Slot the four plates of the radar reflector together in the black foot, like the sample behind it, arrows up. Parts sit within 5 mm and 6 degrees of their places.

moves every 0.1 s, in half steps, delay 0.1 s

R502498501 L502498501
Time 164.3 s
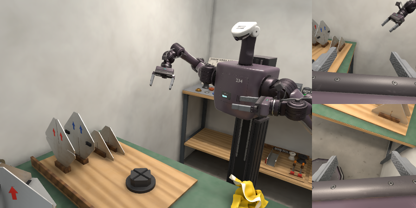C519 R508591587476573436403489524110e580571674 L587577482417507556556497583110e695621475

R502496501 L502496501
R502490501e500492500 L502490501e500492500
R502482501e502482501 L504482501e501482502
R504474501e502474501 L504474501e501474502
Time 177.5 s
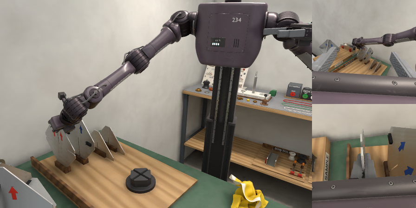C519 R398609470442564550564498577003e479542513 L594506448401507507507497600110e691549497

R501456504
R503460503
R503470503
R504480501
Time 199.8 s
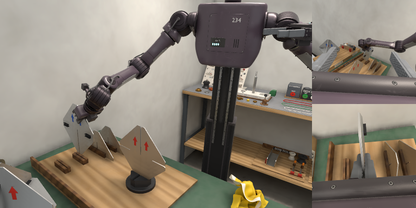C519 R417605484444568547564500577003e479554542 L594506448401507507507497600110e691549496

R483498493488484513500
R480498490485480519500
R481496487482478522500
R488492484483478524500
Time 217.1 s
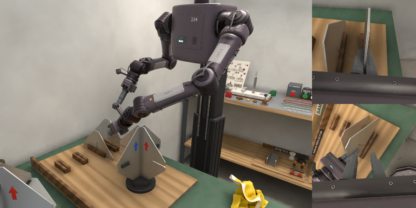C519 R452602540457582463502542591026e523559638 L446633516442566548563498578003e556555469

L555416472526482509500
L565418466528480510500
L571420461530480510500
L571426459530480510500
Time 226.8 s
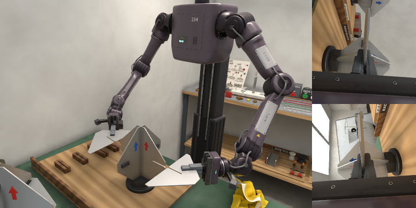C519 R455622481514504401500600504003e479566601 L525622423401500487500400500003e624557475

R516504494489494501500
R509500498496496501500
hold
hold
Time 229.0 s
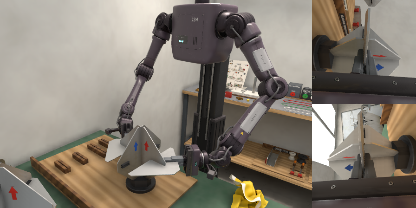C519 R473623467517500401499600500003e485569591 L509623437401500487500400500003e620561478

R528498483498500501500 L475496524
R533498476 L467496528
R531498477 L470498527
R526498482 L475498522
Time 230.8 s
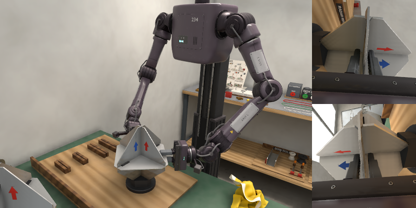C519 R483623459517499401499600499016e490571585 L500623445401500487500400501016e616564480

R500498508 L505498504
R496498530 L529498508
R491498558500500500510 L555498511500500500510
R487494577 L575494514
R486488583 L581488516
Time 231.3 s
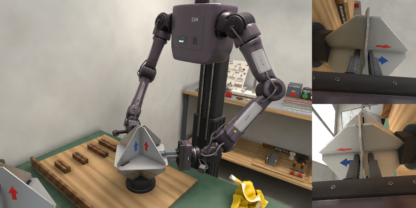C519 R482623467517500401499600500016e489571596 L508623446401500487500400500016e624560481

R487480571 L569480513
R490472553e502492554 L550470507
R492474535 L534474505
R496482522 L522482504
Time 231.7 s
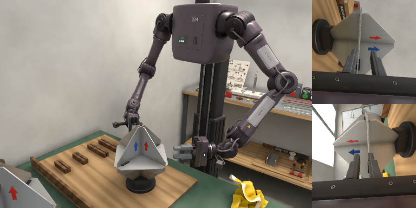C519 R479618481517500401499600500016e489569609 L522618448401500487500400500026e634554482

R499490512 L510490503
hold
R499500502
hold
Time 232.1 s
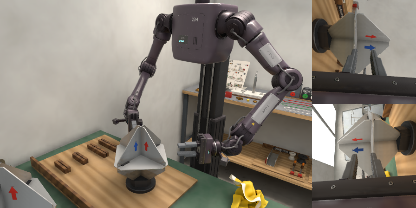C519 R479617483517500401499600499026e489568611 L524617448401500487500400500026e635553482

hold
R501498502
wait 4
L501500502
L502500501
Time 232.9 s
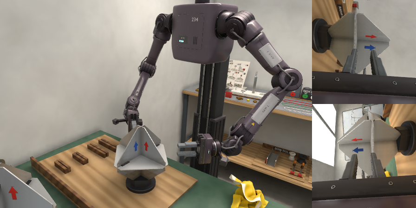C519 R479617483517499401499600499026e489568611 L524617448401500487500400500026e635553482

hold
hold
hold
hold
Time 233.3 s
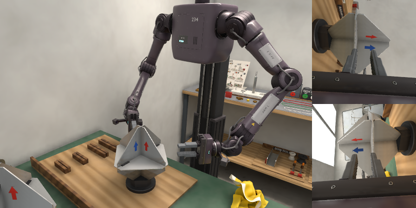C519 R479617483517499401499600499026e489568611 L524617448401500487500400500026e635553482

hold
hold
hold
hold
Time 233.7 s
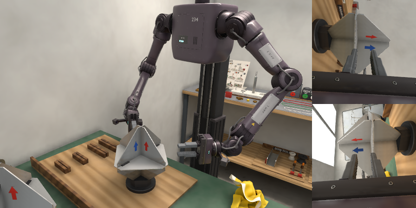C519 R479617483517499401499600499026e489568611 L524617448401500487500400500026e635553482

done
